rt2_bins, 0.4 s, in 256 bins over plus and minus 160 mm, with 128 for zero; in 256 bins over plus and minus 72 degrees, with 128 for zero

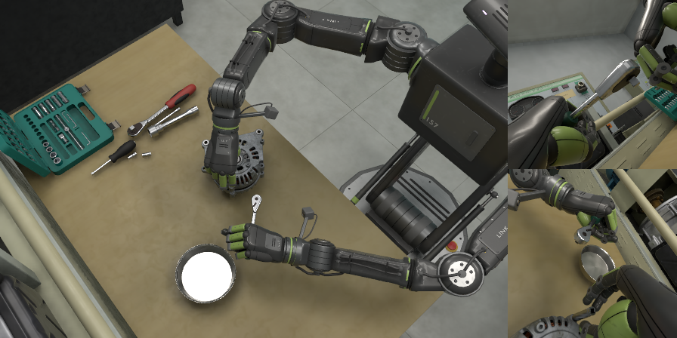R 547 -287 898, 2 0 -100, 74 67 1, 19, tips 14 30 124, 24 64 125, 6 64 125, -10 40 65, -21 39 59. L 663 -165 905, 63 -63 -46, -30 35 -89, 0, tips 24 -67 106, 21 -45 62, 6 -40 64, -10 -39 62, -18 -34 50. Camera 855 180 1968, -30 -37 -88, -76 65 -1

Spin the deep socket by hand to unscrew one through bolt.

0 128 128 128 130 129 59 204 128 128 128 128 128 128 128 128 128 128 128 128 128 128 128 128 128 128 128 128 128 255 128 128 128 128 128 128 128 128 128 128 128 128 128 128 128
